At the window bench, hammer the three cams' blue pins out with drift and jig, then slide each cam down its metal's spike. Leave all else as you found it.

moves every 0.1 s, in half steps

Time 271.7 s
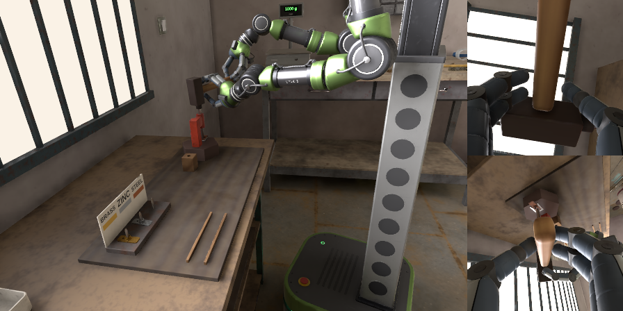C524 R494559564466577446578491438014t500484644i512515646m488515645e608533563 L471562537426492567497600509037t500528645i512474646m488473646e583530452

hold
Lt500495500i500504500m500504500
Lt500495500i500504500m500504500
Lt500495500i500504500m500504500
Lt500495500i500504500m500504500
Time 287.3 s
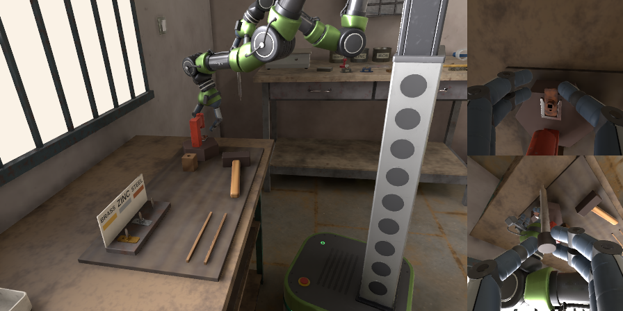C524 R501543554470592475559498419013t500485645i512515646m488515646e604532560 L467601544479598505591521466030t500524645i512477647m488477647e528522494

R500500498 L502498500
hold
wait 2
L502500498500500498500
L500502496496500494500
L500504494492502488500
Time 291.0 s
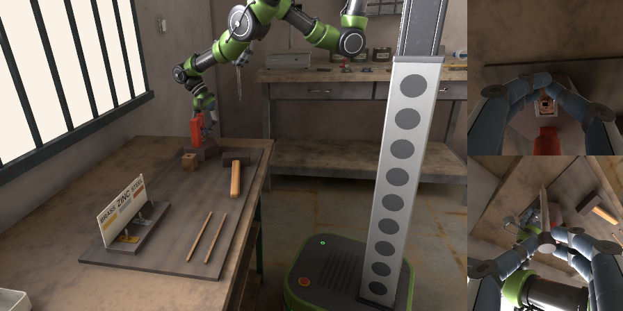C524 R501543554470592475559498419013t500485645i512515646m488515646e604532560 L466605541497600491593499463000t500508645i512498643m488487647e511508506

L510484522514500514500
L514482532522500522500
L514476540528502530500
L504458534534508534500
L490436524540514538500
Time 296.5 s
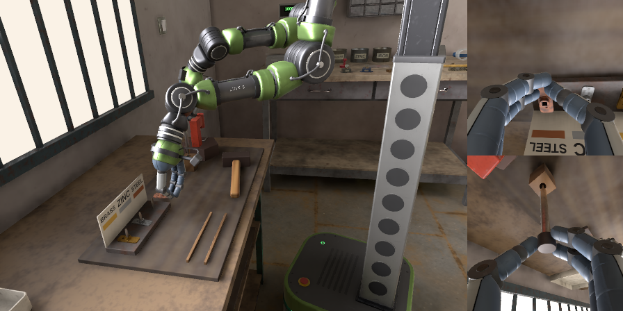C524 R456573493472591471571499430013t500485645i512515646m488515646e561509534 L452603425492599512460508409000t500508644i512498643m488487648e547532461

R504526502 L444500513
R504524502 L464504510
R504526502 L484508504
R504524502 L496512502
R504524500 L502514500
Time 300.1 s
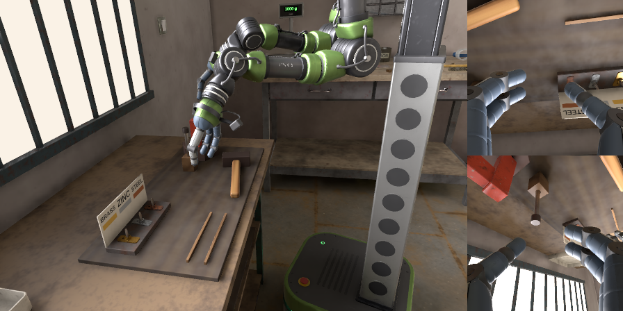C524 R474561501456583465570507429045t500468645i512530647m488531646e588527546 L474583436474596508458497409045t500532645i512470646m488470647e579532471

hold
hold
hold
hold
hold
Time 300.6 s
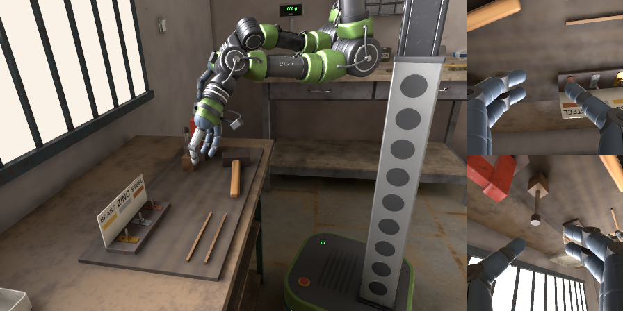C524 R474561501456583465570507429045t500468645i512530647m488531646e588527546 L474583436474596509458497409045t500532645i512470646m488470647e579532471

hold
hold
hold
hold
hold
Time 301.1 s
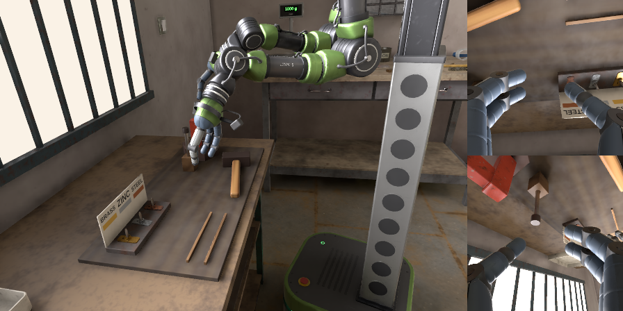C524 R474561501456583465570507429045t500468645i512530647m488531646e588527546 L474583436474596509458497409045t500532645i512470646m488470647e579532471

done
